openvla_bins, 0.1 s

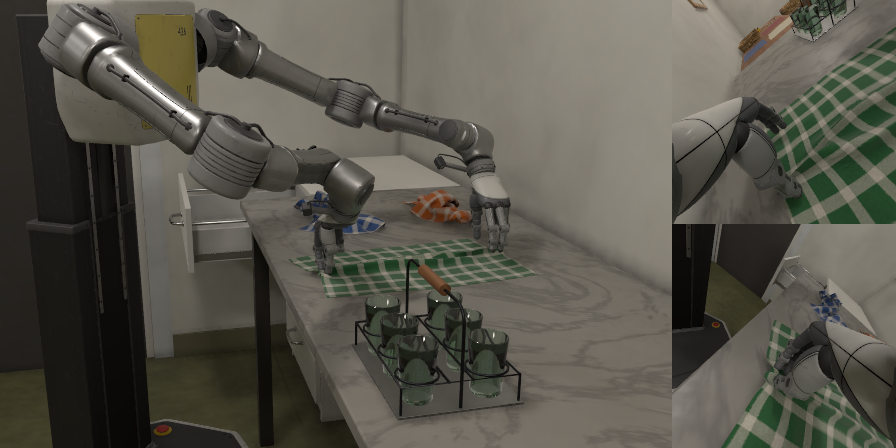R -18 92 1568, -1 96 29, -27 -28 92, 6, tips 17 41 133, 26 63 135, 7 63 135, -11 43 70. L 333 34 1660, 1 97 24, -27 -23 93, 89, tips 10 2 134, 26 -104 135, 7 -104 135, -11 -43 71. Base. Camera 1319, 0 -96 -26

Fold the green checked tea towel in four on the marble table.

128 128 128 128 128 128 21 128 128 128 128 128 128 128 128 128 128 128 128 127 132 132 129 128 129 220 128 128 128 128 128 128 128 128 128 128 128 128 128 128 128
